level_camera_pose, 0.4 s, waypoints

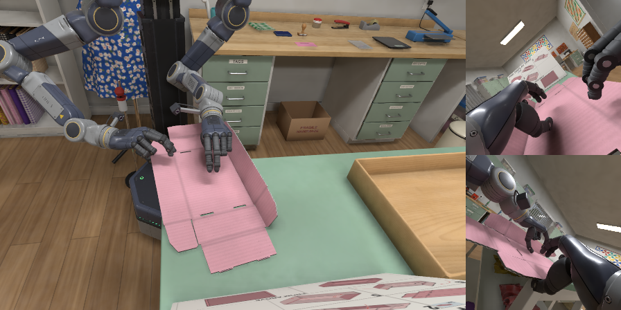R -152 494 568, 76 61 -21, 59 -79 -16, 58, tips 15 10 124, 24 83 125, 6 83 125, -10 40 66, -22 39 60. L -18 479 525, 11 76 -64, -14 65 74, 44, tips 15 -23 123, 24 -83 125, 6 -82 125, -10 -40 66, -22 -39 59. Base. Camera 1310, 5 64 77, 100 -8 0
R462623392576561479559421484058t500500500i500500500m500500500r500500500l500500500 L496620381511576436486565574044t500500500i500500500m500500500r500500500l500500500 B500500500

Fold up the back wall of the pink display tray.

R465613390576561479559421484047t500502500r500500501l501501500 L496622381511576436487565575069t499525501r500500501
